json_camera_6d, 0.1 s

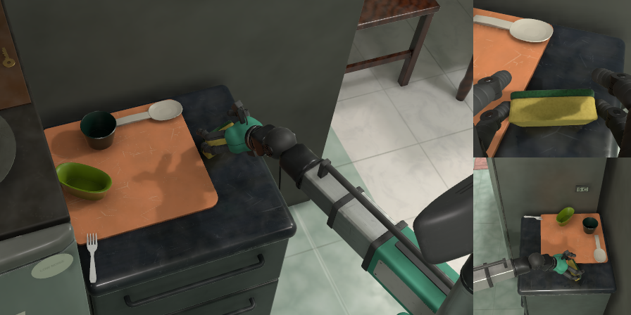R -43 -70 1877, -56 -16 81, 76 -49 43, 80, tips 18 -48 147, 18 48 147, -18 52 147, -18 -51 147. Camera 1534, 7 -59 -80
{"arm": {"position": [-0.043, -0.070, 1.877], "rotation": [-0.332, -0.855, -0.399, 0.756, -0.494, 0.429], "gripper": 0.080, "thumb": [0.018, -0.048, 0.147], "index": [0.018, 0.048, 0.147], "middle": [-0.018, 0.052, 0.147], "ring": [-0.018, -0.051, 0.147]}}

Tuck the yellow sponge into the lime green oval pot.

{"arm": {"position": [-0.042, -0.081, 1.862], "rotation": [-0.333, -0.855, -0.397, 0.756, -0.494, 0.429], "gripper": 0.081, "thumb": [0.018, -0.048, 0.147], "index": [0.018, 0.048, 0.147], "middle": [-0.018, 0.050, 0.147], "ring": [-0.018, -0.048, 0.147]}}
